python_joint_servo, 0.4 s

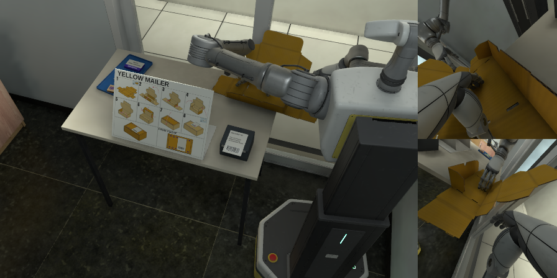R joints 53 33 -72 110 50 -62 18, 531 29 830, -5 -12 -99, 37 92 -13, 104, tips 7 -26 125, 25 129 124, 7 129 125, -12 130 121. L joints 55 74 -82 97 126 -48 -95, 521 370 795, 10 -1 -99, 23 97 1, 104, tips 7 25 127, 24 -131 123, 6 -129 122, -11 -130 121. Torso joints 747. Base. Camera -787 406 2090, 61 8 -79, 12 -99 -1
right.servo_j([0.918, 0.567, -1.254, 1.927, 0.874, -1.077, 0.322])
right.gripper.move(0.104)
right.move_thumb(0.007, -0.026, 0.125)
right.move_index(0.025, 0.129, 0.124)
right.move_middle(0.007, 0.129, 0.125)
right.move_ring(-0.012, 0.130, 0.121)
left.servo_j([0.956, 1.295, -1.430, 1.692, 2.198, -0.843, -1.660])
left.gripper.move(0.104)
left.move_thumb(0.007, 0.025, 0.127)
left.move_index(0.024, -0.131, 0.123)
left.move_middle(0.006, -0.129, 0.122)
left.move_ring(-0.011, -0.130, 0.121)
torso.move(0.747)
base.move(0.000, 0.000, 0.000)

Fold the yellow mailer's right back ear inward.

right.servo_j([0.873, 0.517, -1.295, 1.966, 0.750, -1.081, 0.399])
right.move_thumb(0.006, -0.028, 0.125)
right.move_middle(0.007, 0.130, 0.124)
left.servo_j([0.953, 1.275, -1.454, 1.685, 2.161, -0.821, -1.638])
left.move_thumb(0.006, 0.009, 0.133)
left.move_index(0.024, -0.120, 0.128)
left.move_middle(0.006, -0.128, 0.124)
left.move_ring(-0.011, -0.129, 0.121)
torso.move(0.745)
